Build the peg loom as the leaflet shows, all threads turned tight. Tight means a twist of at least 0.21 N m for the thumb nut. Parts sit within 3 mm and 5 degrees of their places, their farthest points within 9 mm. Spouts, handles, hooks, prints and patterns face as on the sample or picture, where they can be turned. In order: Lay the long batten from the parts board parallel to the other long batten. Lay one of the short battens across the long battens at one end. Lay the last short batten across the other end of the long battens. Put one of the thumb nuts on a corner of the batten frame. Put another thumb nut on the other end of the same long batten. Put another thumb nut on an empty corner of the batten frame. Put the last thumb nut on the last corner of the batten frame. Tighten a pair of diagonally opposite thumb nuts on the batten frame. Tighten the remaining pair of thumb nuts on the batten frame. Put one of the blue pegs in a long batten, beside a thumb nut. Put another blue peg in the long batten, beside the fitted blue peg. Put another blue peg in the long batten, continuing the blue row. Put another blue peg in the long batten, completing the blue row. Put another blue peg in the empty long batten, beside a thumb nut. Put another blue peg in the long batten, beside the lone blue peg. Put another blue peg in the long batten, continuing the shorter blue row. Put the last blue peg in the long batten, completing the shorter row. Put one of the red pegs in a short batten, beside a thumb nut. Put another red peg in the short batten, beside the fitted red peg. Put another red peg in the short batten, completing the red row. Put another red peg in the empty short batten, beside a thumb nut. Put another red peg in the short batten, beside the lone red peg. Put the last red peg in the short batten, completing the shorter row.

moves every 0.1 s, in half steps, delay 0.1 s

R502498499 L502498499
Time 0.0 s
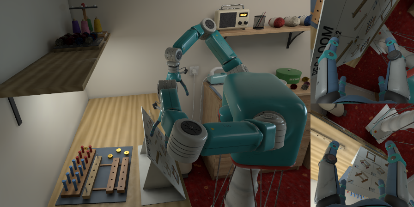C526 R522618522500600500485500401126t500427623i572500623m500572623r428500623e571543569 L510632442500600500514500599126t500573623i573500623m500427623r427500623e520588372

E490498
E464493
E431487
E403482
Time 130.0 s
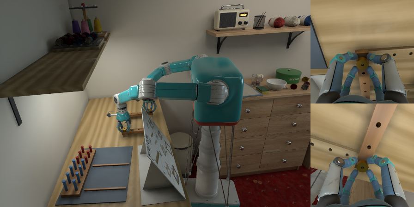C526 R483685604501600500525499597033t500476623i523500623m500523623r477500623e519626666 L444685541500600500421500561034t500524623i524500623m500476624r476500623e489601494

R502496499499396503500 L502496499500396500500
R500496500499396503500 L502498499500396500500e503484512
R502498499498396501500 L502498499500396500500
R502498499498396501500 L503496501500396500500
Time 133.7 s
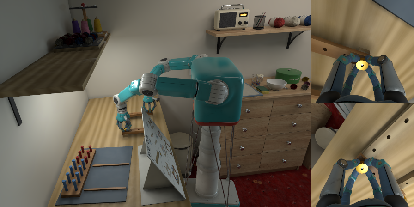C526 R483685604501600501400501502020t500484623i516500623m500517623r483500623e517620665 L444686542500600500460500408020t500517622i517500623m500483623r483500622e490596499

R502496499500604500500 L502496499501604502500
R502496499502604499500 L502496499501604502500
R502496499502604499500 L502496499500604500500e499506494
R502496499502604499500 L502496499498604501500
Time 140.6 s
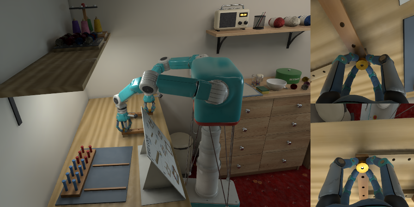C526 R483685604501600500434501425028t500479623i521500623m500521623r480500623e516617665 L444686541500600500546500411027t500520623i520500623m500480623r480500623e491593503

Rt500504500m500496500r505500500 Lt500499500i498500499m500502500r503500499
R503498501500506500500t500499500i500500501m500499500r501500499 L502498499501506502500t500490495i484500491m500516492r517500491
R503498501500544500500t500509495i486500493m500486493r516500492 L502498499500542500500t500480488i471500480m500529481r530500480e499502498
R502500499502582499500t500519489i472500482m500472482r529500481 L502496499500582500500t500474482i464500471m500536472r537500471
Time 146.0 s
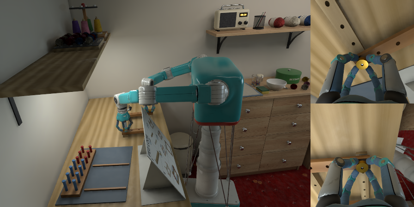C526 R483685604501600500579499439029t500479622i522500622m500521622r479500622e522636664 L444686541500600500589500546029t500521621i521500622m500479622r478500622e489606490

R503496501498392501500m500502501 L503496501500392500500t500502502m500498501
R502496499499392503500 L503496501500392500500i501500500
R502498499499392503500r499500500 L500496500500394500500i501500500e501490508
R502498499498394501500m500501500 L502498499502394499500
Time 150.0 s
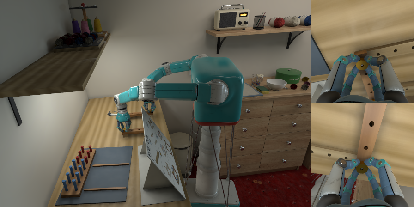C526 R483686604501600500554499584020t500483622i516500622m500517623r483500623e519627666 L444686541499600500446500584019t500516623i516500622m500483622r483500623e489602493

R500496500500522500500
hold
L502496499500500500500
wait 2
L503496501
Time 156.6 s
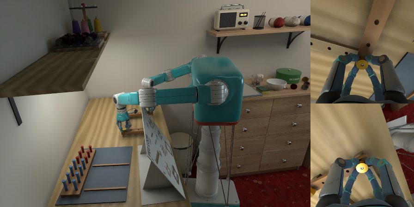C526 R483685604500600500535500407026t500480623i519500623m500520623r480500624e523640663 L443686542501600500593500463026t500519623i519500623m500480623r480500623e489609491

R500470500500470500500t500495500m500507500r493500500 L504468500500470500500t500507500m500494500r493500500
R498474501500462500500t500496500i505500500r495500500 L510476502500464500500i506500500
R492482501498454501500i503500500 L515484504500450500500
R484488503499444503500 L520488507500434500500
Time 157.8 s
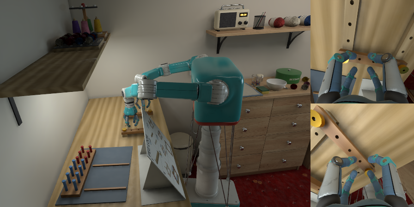C526 R470678606500600500596500528039t500474623i527500623m500527623r473500623e516627661 L456679547500600500539500592040t500526623i527500623m500473623r473500623e489597488

R470496500499406503500 L531496506500402500500
R472498501500406500500 L531496506500404500500
R471498499500406500500 L532496504500404500500e503476507
R472498497499406503500 L533496501500404500500e504474509
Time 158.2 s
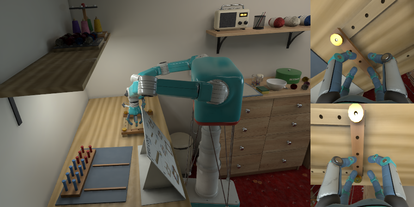C526 R464678606500600500555499583039t500474623i527500623m500527623r473500623e513624658 L463679548499600500469500595040t500526623i527500623m500473623r473500623e489593489

R471496497499406503500 L534498503500404500500e506472508
R472498497499406503500 L533498501500404500500e506474508
R472496495499406503500 L532496499502404499500e506474508
R473498494500406500500 L533498497502404499500e507474510
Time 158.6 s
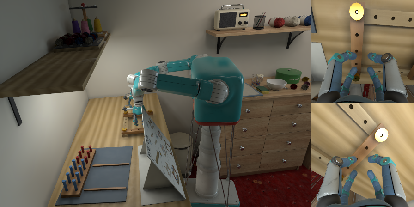C526 R457678605500600500489500599039t500474623i527500623m500527623r473500623e511621654 L469679548499600500414499551040t500526623i527500623m500473623r473500623e491587491

R471496493500406500500 L532496497500404500500
R471496493499406503500 L533498497499404498500
R473498492499406503500 L533498495499404498500
R473498492499406503500 L532498493500404500500
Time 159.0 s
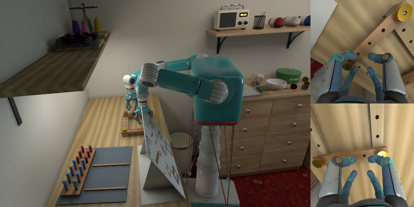C526 R450678604500600500428500569039t500474623i527500623m500527623r473500623e508619648 L476679548500600500402500483040t500526623i527500623m500473623r473500623e492581493

R469498489499410503500 L534498492500406500500
R467496488501416502500 L537498491500412500500
R466498486500436500500 L539498490500434500500
R466498486500462500500 L539500490500462500500
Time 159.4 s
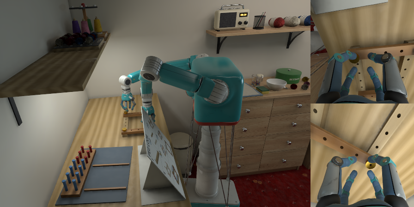C526 R443678602500600500401500513039t500474623i527500623m500527623r473500623e505618639 L483679546500600500433500426040t500526623i527500623m500473623r473500623e495574496

R476500491501484502500 L528500494500484500500
L512498497
L504496500500498500500
R501496502500500500500
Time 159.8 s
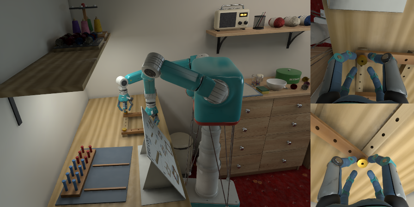C526 R439679600500600500400500501039t500474623i527500623m500527623r473500623e504617630 L488680545500600500442500419040t500526623i527500623m500473623r473500623e497571499

hold
L500498500
hold
R502504499 L501502502
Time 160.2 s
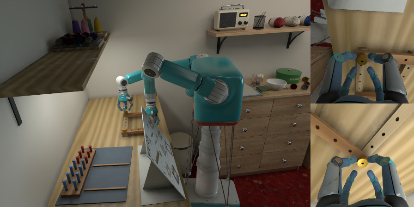C526 R439678600500600500400500501039t500474623i527500623m500527623r473500623e504617630 L488680545500600500442500418040t500526623i527500623m500473623r473500623e497571499

R501514497 L501508506
R501520497 L501512506
R501520497 L500514504
R501514502 L501516502
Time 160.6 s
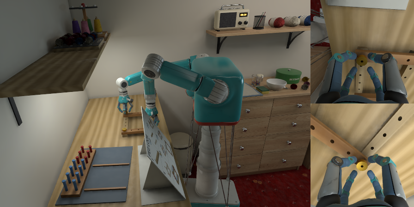C526 R438682600500600500400500501039t500474623i527500623m500527623r473500623e504619629 L487682546500600500442500418040t500526623i527500623m500473623r473500623e496573500

R503504501 L503514501
L502508499
L502502499
hold
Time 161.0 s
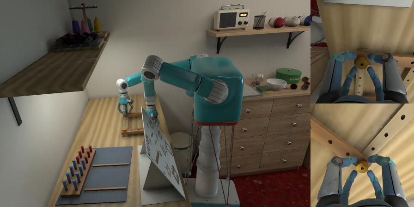C526 R438684600500600500400500501039t500474623i527500623m500527623r473500623e504620628 L487685546500600500442500418040t500526623i527500623m500473623r473500623e496575501

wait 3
L502498499
hold
hold
R500498500t500504500i495500500m500495500r505500500 L502498499500502500500t500495500i496500501m500504500r505500500
R500500500
Rt500504500m500495500r505500500 Lt500495500i496500500m500504500r505500500
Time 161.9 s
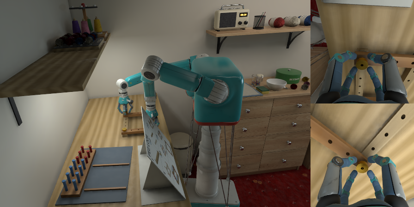C526 R438684600500600500400500501036t500476623i525500623m500525623r475500623e504620628 L488685546500600500442500419036t500524623i525500623m500475623r475500623e496575501

R502500499t500504500i495500500m500495500r505500500 Lt500495500i494500500m500505500r505500500
Rt500504500i495500500m500495500r505500500 L502498499500498500500t500495500i494500500r505500500
Rt500504500i495500500m500495500r505500500 Lt500495500m500505500r505500500
Rt500504501i495500500m500495500r505500500 Lt500495500i494500500m500505500r506500500
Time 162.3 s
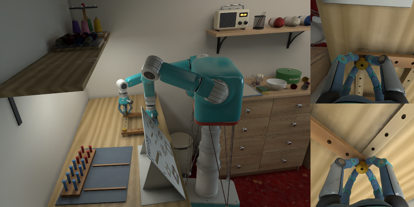C526 R438684600500600500400500501025t500481623i519500623m500519623r480500623e504620628 L487685546500600500442500418025t500518623i520500623m500480623r481500623e496575501

R502496499500506500500t500500501i495500500m500499500r500500499 L503498501500508500500t500500499i499500500m500502500r501500500
R502496499500542500500t500504498i492500497m500492496r509500496 L503498501500544500500t500490494i484500492m500514493r515500492
R502498499500582500500t500515491i478500487m500477486r524500486 L503498501500582500500t500480487i471500481m500527482r528500481
R502498499500602500500t500520488i473500481m500471481r530500481 L503498501500600500500t500473482i464500471m500535473r536500471
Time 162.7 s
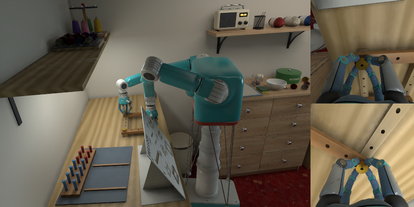C526 R438684600500600500403500522022t500482623i517500624m500518623r481500623e504620628 L488685546500600500426500433021t500517623i517500623m500482623r483500623e495576500

R502496499500604500500i474500483m500473483r528500483 L503496501500604500500m500534474r535500472
R502496499499604498500t500517490r528500483 L502496499501606502500i465500473m500533475r535500473
R502496499501606497500 L500496500501604502500
R502496499502606499500 L500496500500604500500e494512487
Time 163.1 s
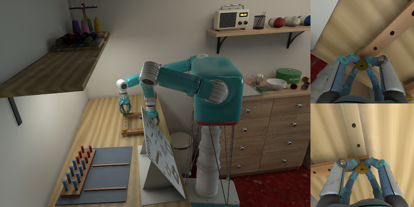C526 R438685600500600500446500584020t500483622i516500623m500517622r482500623e504620628 L488686546500600500400500504019t500515622i516500622m500483622r484500622e493580496

R502496499502604499500 L503496501500604500500
R503496501500604500500 L503494501500606500500
R502496499500604500500e503512503 L503496501500606500500
R502496499500606500500 L500496500500604500500
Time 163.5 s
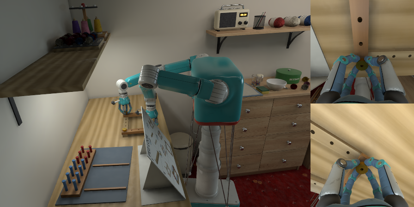C526 R438684600500600500520500598020t500483622i516500623m500517622r482500623e504620627 L488685546500600500432500573019t500515622i516500622m500483622r484500622e492583493

R504496498499606498500 L502496499500604500500
R502496499501604497500t500520488i472500480m499470480r531500480 L500496500500604500500
R502496499502604499500t500522486i469500477m499468477r533500476 L501496502500604500500e498508494
R502496499502604499500t500521487i470500478m499469478r532500478 L501496502500606500500
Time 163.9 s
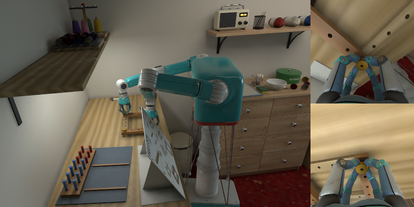C526 R438685600500600500583500555020t500483622i516500622m500517622r483500623e504622627 L488686546500600500502500600019t500515622i516500622m500483622r484500622e491586490

R504496498500606500500t500522486i469500477m499468477r533500476 L501496502500606500500
R504496498500606500500t500524484i466500474m499465474r536500473 L502496499502604499500
R504496498499604498500i466500473m499465474 L502496499502604499500e499506492
R504496498501604497500m499465474 L501496502501606502500
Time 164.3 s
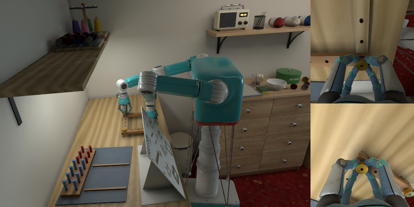C526 R438685600500600500598500481019t500484622i515500622m500516622r483500623e505622628 L488686546500600500571500570019t500515622i516500622m500483622r484500622e490589488

R502496499501606497500m499466474 L501496502501606502500
R502496499500606500500 L501496502500604500500
R503496497500604500500 L501496502500604500500
R504496498501604497500 L501496502500604500500e499504498
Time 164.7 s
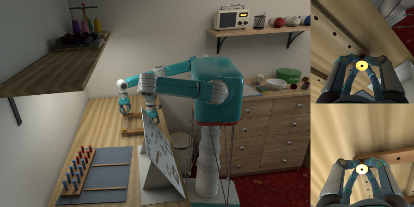C526 R438685600500600500556500417019t500484622i515500622m500516622r483500623e505623627 L488686546500600500600500499019t500515622i516500622m500483622r484500622e490590487

R504496498501604497500 L502496499500604500500
R504496498502604499500 L500496500501606502500
R504496498500604500500 L501496502501606502500
R504496498499606498500 L503496501500604500500
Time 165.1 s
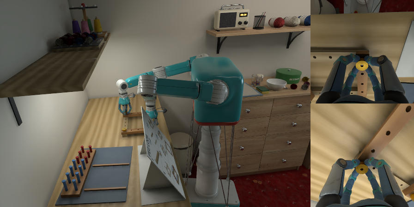C526 R438685600500600501482501402019t500484622i515500622m500516622r483500623e505623627 L487686546500600500571500429019t500516622i516500622m500483622r484500622e490592486

R502496499499598498500 L503496501500598500500e500500500
R502496499500562500500 L501496502500562500500
Rt500522486i469500477m499468478r533500477
R502496499500504500500t500518489i474500482m499473483r529500482 L503496501500504500500
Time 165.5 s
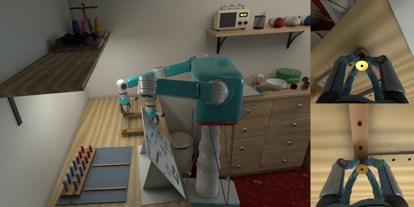C526 R438685600500600500432500427019t500484622i515500622m500516622r483500623e505624627 L488686546500600500522500402019t500515622i516500622m500483622r484500622e490592486

Rt500521487i470500478m499470479r532500478
Rt500520488i472500480m499471481r530500480
Rt500513493i480500489m499480489r521500489 Lt500481489i472501482m500527483r528501482
Rt500505498i493500497m500493497r508500497 Lt500493497i489500496m500510496r511500496
R504494498500492500500t500499500i501500500m500501500r499500500 L502494499500492500500t500501500i501500500m500499500r499500500
R504494498500454500500t500498500i502500500m500502500r498500500 L502494499500456500500t500502500i502500500m500498500r498500500
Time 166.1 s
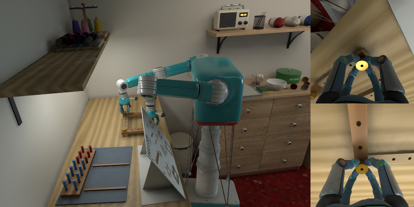C526 R438685600500600500432500427021t500483622i516500623m500517623r482500623e505624627 L488686546500600500521500402020t500516622i517500623m500482622r483500623e490592486

R502496499498414501500t500497500i503500500m500503500r498500500 L500496500500418500500t500503499i503500499m500497499r497500499
R500496500498396501500t500497499i503500499m500503499r498500499 L502496499500400500500t500503499i503500499m500497499r497500499
R501496502501392502500r498500499 L502498499500398500500m500497500e501492508
R502496499501392502500t500498500i502500500 L502498499500398500500
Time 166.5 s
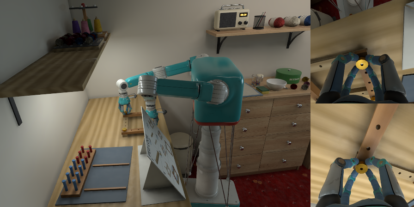C526 R438684600500600500478500403028t500479623i519500623m500520623r478500623e505623627 L488685546500600500566500425027t500520622i521500623m500479622r480500623e490592486

R503498501498392501500t500499500i503500500m500502500 L502498499500396500500t500501500i502500500r498500500
R503498501498392501500t500499501i503500501m500502501 L502498499500396500500t500502501m500499501r498500501
R503496501499392503500 L502496499500396500500t500502501r498500501
R502496499499392503500t500499501 L503496501500396500500t500502501e502490510
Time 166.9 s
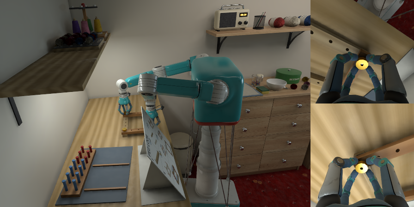C526 R438684600500600500555500416031t500478622i522500623m500522622r477500623e504622627 L488685546500600500600500492031t500522622i523500623m500477622r478500622e490590487

R502498499499392503500i501500500m500501500 L503498501500396500500r499500500
R500498500501390502500i501500500 L502498499500396500500
R501496502501390502500 L502498499500398500500i501500501
R502496499498392501500 L502496499500398500500
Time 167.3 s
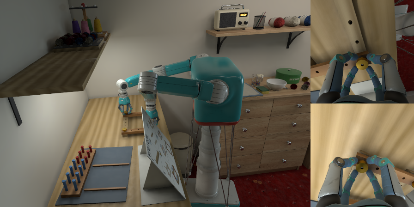C526 R438684600500600500598500482034t500477623i523500623m500523623r477500623e504621627 L488685546500600500577500564033t500523623i523500623m500477623r477500623e490589488

R503496501498392501500 L502496499500396500500e503490512
R502496499499392503500 L502498499500396500500
R502496499499390503500 L502498499500396500500
R502496499501392502500 L502496499500396500500
